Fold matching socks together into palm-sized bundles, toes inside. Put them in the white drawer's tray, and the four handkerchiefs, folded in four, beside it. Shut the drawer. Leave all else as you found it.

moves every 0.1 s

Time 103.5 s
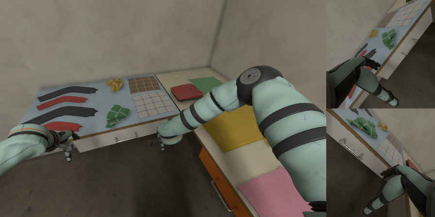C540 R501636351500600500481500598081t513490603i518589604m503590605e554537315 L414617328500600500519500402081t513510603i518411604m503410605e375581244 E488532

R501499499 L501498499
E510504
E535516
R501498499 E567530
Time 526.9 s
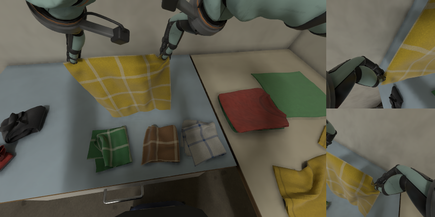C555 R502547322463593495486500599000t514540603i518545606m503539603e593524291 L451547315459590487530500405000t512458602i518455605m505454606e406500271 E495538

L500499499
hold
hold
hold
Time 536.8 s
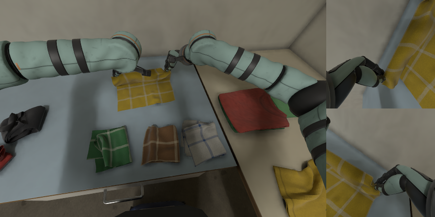C555 R507591362468595504479489597000t514540603i518545606m503539603e588557295 L458587348461592502521511403000t512458602i518455605m505458603e413538289 E495538

R503504489502499501500 L504505486503499501500
R503505489504499501500e509504495 L503507486503499501500
R504506489505499501500 L504508487504499501500
R503506489504499501500 L504508487504499501500
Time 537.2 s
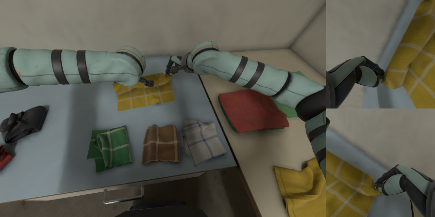C555 R508593358466594508478483596000t514540603i518545606m503539603e592559293 L460590343460592507523517404000t512458602i518455605m505458603e414539289 E495538

R503507489504499501500 L504509487504499501500
R502507489505499501500 L503510488505499501500
R503508489505499501500 L503510488505499502500
R503508488505499501500 L503510488504499502500
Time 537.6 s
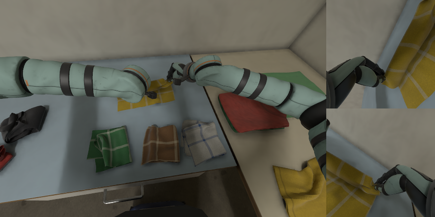C555 R509597354465593515477476594000t514540603i518545606m503539603e596564290 L461595338458590513524524406000t512457601i519455605m505458603e415541290 E495538

R503507488505499502500 L503510488504499501500
R502507489504499502500 L502509488505499501500
R502507490504499501500 L502508489505500501500
R501506490504499501500 L502508490504500501500
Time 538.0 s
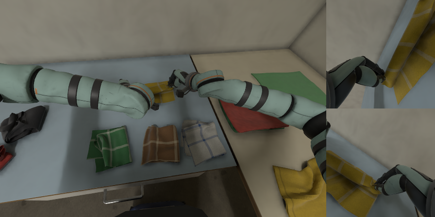C555 R510601349463590520476469592000t514540603i518545606m503539603e600569286 L462600333457588519524531408000t512457601i519455605m505458603e417543291 E495538

R501505491504500501500 L502507490503500501500
R501504492503500501500 L501506491503500501500
R501504492503500501500 L501505492
R501504493503500500500 L501505492502499501500
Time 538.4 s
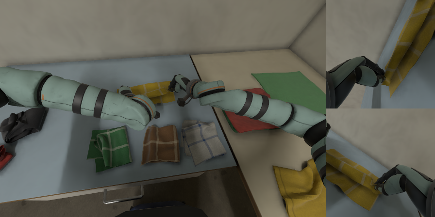C555 R511604346461589525476464590000t514540603i518545606m503539603e601573283 L463603330456587523523535409000t512457601i519455605m505458603e419544292 E495538

R501503493502500500500 L501505493503499501500
R501502494502500501500 L501503494502500500500
R500502496 L501501495501500500500
R500500497501500500500 L500500497501500500500
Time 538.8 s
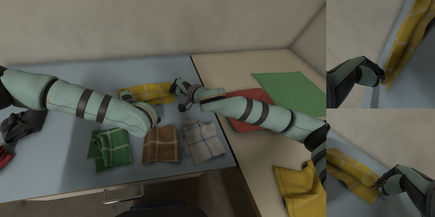C555 R511605344461588527477462589000t514540603i518545606m503539603e602576281 L463605328455586525524538411000t512457601i519455605m505458603e421545292 E495538

hold
L499499498
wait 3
R499498499
R498498500
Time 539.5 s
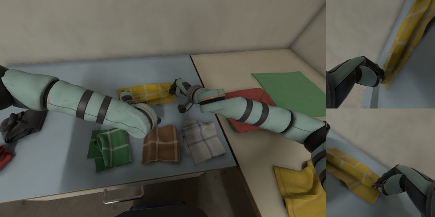C555 R511605344461588528477461589000t514540603i518544606m503539603e602576281 L463605328455586525523539411000t512457601i519455605m505458603e421545292 E495538

hold
hold
hold
R500498498499500499500t503525485i497479489m501495497 L500498498499500499500t504480488i497519490m499506497
R500498497498500498500t501513493i498487494m501500499 L500498498498501498500t502492496i498511495m499502499
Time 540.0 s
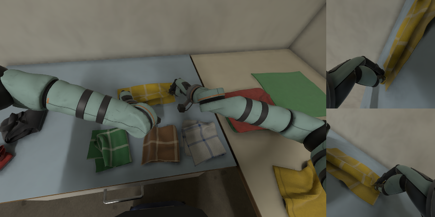C555 R511605344462588527476462590000t514540603i518545606m503539603e602576281 L463605328456586525523538410000t512457601i519455605m504458603e420545292 E495538

R499498497497501497500t499495500i500502499m500509502 L500498497497501497500t501509502i499499499m500494502
R499498496496501496500t499493501i500501499m500507502 L500498497496500497500t501512503i499498500m500494502
R499498495496501496500t498486502i501506500m500513503 L500498496496500496500t501519503i500491500m500490502
R499498495496501496500t498488502i500502499m500510503 L500498495496501496500t501518505i499494501m500495502
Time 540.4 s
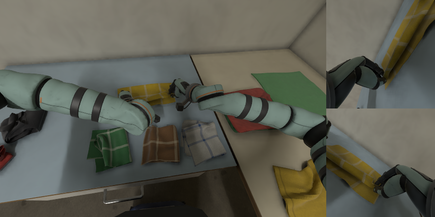C555 R511605342467592522476469592005t513531604i518549605m503548605e601573283 L464605327461590520525531408004t512468603i518451605m504451605e418545291 E495538

R499497495495500496500t499488501i500507500m501510501 L500497495496501496500t502521503i499489500m500492501
R500497494495500496500t500497500i500502500m500502500 L500497495495501496500t500505500i500497500m500497500
R500498494495501495500t500495500i500506500m500505500e496490507 L501498495495501496500t500504499i500494500m500493500
R499498494495501495500t500499500i500502500m500501500 L501498496496501496500t499497499i501500500m500498500
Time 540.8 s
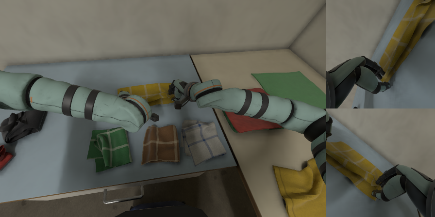C555 R511605340473595515475478594017t512524604i518554605m503554605e600570285 L464605325466593514525523406021t513478604i518444605m504446605e414545290 E495538

R499497495496501496500t500495500i500506500m500505500 L500498496496501495500t500502500i500496500m500494500
R499498494496501496500t500498500i500502500m500502500 L500499495496500495500i500498500m500497500
R500499493496501495500t500496500i500504500m500504500 L500499495497500495500t500503500i500497500m500496500
R500499492497500495500t500498500i500502500m500502500 L500499496497501495500
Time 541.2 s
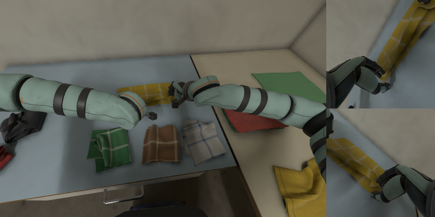C555 R512605338480597510475485596024t512521604i518558605m504558606e598567288 L464605323473596509525516404026t513480605i518441605m504441605e411545289 E495538

R499499491497500495500t500497500i500503500m500502500 L500499495497501495500
R499499491497500495500m500502500 L500499495497500494500t500501500i500499500m500499500
R499499492497500495500 L500499496497500494500t500501500
R500499493497501496500i500501500 L500499496497501495500i500499500m500499500
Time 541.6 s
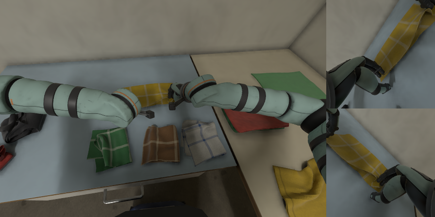C555 R512606334487599505474491596029t512519604i518560605m503560606e596565289 L465606322482598504525509404028t513481604i518440605m504440605e407546287 E495538

R500499495497501496500 L499500497497501496500t500501500
R499499497498500497500 L500499498498500497500
R499499498499500498500
hold
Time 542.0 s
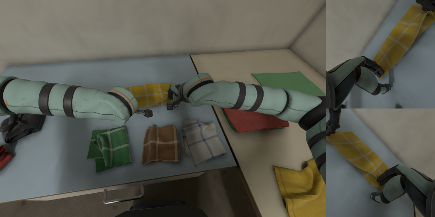C555 R512606333491600503474495597029t512519604i518561605m503560606e595564291 L465606321485599502525506403029t512481604i518440605m504440605e405547286 E495538

hold
R500491498500499499500 L500492498500503498500
R500484498499498498500 L499484498499506496500
R499481499499496497500 L498481498499509495500
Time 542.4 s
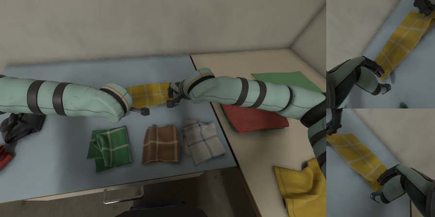C555 R512602333493600502472496596029t512519604i518561605m503560606e594562291 L465602321489599502519504402029t512481604i518440605m504440605e402546284 E495538

R500480499500495497500 L498480498500510496500
R500480500500493497500 L497481499500512496500
R501481501500491498500 L495482500499514496500
R501482501500491498500 L493483500499515496500
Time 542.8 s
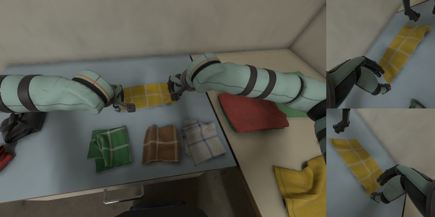C555 R512594333496600501461497592029t512519604i518561605m503560606e595557292 L463594321495600502500502400029t512481604i518440605m504440605e394543279 E495538

R500484501500491498500 L493484500499514496500
R500488501501492498500 L493488500500512497500
R501491500501493498500 L495491500500510497500
R501495499500496499500 L498495499500506498500
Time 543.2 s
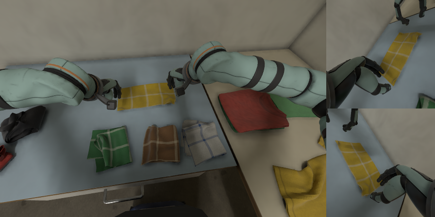C555 R512590334499600502451498587029t512519604i518561605m503560606e596553292 L461590321501600502483502402029t512481604i518440605m504440605e387543272 E495538

hold
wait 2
R500498499
L500498499500501500500t500502500i500498500m500499500
R501497498500498500500 L501498500500504500500
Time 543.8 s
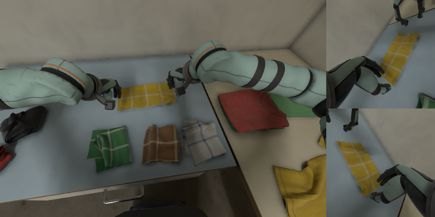C555 R512590334499600501450498587029t512519604i518561605m503560606e596553292 L461590321501600502481502402029t512482604i518440605m504440605e386543271 E495538

R503496495500496500500 L502498502500508500500t500502500i500498500m500498500
R506494492500495500500 L504498504500512500500m500498500
R508493490500494500500 L506498506500514500500t500502500i500498500m500497500
R510492487500493500500 L508497508500515500500m500498500
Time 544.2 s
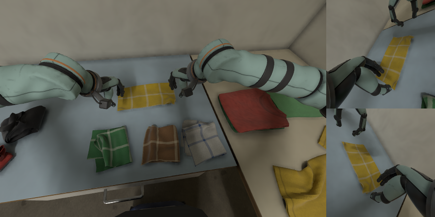C555 R515588331499600502444498583029t512519604i518561605m503560606e599552290 L463590323501600502465502406034t512484604i518437605m504437605e385544271 E495538

R512491485500493500500 L509497510500516500500t500503500i500498500m500498500
R512490484500493500500 L510497511500517500500
R512490484499493500500 L510497511500517500500t500503500i500498500m500498500
R511491484499493500500 L510497511501517500500
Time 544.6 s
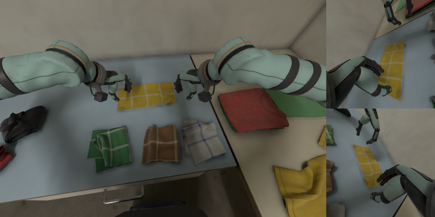C555 R520584325499600502435498576029t512519604i518561605m503560606e606549285 L467589328501600501443501418038t512486604i518435605m504435605e388546273 E495538

R510492484500493500500 L511497510501517499500i500498500m500498500
R509494485500493500500 L511498510500516499500t501501500
R507495485499493500500 L511500510500516500500t501502500i500498500m500498500
R506497486499493500500 L512501510501516500500
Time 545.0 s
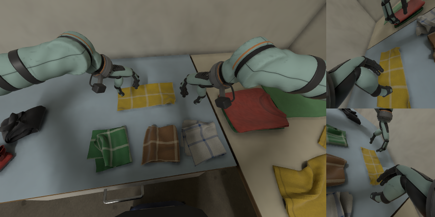C555 R523582318499600501427498569029t512519604i518561605m503560606e612547280 L472589333502600501424502435042t513488604i518434605m504433605e392548277 E495538

R505497486500493500500 L513503511501517500500t500502500i500498500m500498500
R505497485500494500500 L515505512501517500500
R505497485500494500500 L516507513501517500500t500502500i500498500m500498500
R504497485499493500500 L516509512500517500500
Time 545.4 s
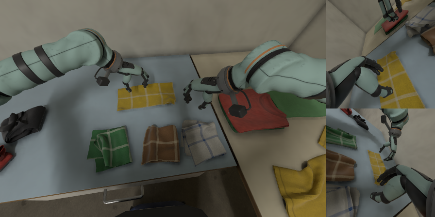C555 R526581312498600502421498561029t512519604i518561605m503560606e615546276 L478592339502600501410502457045t513490604i518432605m503431605e401553283 E495538

R504497486499494500500 L514510510500516500500t500502500i500498500
R503498486500494500500 L512510508501514499500m500499500
R502498487500494500500 L510510506501512499500m500499500
R502498488500494500500 L505510504501509500500t500501500
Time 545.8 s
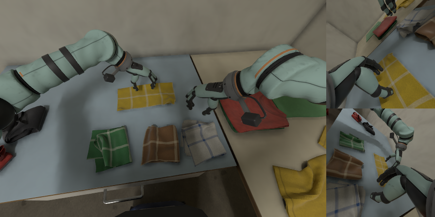C555 R527581306498600501415498553029t512519604i518561605m503560606e618544272 L484597343503600500402503479048t513491604i518430605m503430605e410558287 E495538

R502498489500494500500 L502510501501506500500
R501499489499494500500 L500511499
R500499491500495500500 L499512499
R500498492500495500500 L499511499
